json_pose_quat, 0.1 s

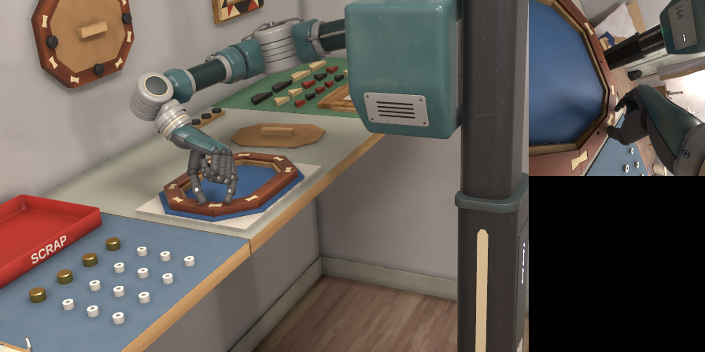R 369 166 43, -20 36 -91, -92 -40 4, 18, tips 14 24 124, 15 71 126, 7 44 67, -10 41 60, -22 40 54. Base. Camera -379 1159 577, 50 -78 -38, -86 -50 -9
{"arm": {"position": [0.369, 0.166, 0.043], "rotation": [0.097, -0.815, 0.541, 0.185], "gripper": 0.018, "thumb": [0.014, 0.024, 0.124], "index": [0.015, 0.071, 0.126], "middle": [0.007, 0.044, 0.067], "ring": [-0.010, 0.041, 0.060], "little": [-0.022, 0.040, 0.054]}, "base": [0.000, 0.000, 0.000]}

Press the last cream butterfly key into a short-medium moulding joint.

{"arm": {"gripper": 0.023, "thumb": [0.016, 0.020, 0.125], "middle": [0.007, 0.044, 0.073], "ring": [-0.010, 0.041, 0.063], "little": [-0.022, 0.040, 0.056]}}
